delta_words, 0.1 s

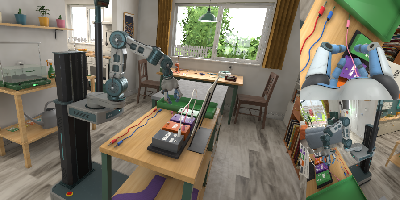R 167 366 1190, 28 91 30, 79 -4 -61, 42, tips 0 -30 158, 31 0 158, 0 31 157, -31 0 157. Base. Camera 517, 2 31 95, 100 -6 0

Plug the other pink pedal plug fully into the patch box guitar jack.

R right 6 down 6 away 23 tipaway 6 cw 6 tipleft 2i500500500m500500500r500500500 B500500500
